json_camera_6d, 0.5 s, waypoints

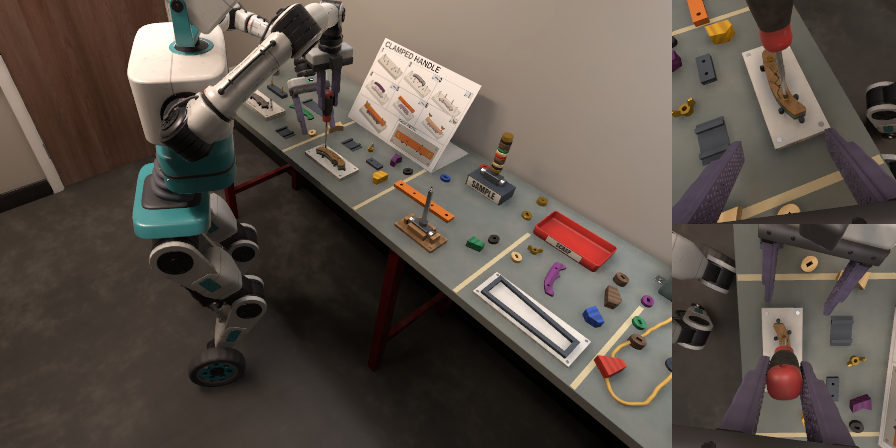R -24 -364 1358, -5 72 69, 86 -33 39, 33. L -58 -320 1502, 22 95 21, -89 28 -35, 90. Base. Camera 889, 5 -72 -70
{"right": {"position": [-0.024, -0.364, 1.358], "rotation": [-0.511, -0.614, 0.602, 0.859, -0.327, 0.395], "gripper": 0.033}, "left": {"position": [-0.058, -0.320, 1.502], "rotation": [0.393, 0.109, -0.913, -0.893, 0.281, -0.351], "gripper": 0.090}, "base": [0.000, 0.000, 0.000]}

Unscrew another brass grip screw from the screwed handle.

{"right": {"position": [-0.023, -0.364, 1.361], "rotation": [-0.997, 0.001, -0.071, -0.051, -0.697, 0.715], "gripper": 0.000}, "left": {"position": [-0.057, -0.320, 1.502], "rotation": [0.394, 0.109, -0.913, -0.893, 0.280, -0.352], "gripper": 0.090}, "base": [0.000, 0.000, 0.000]}
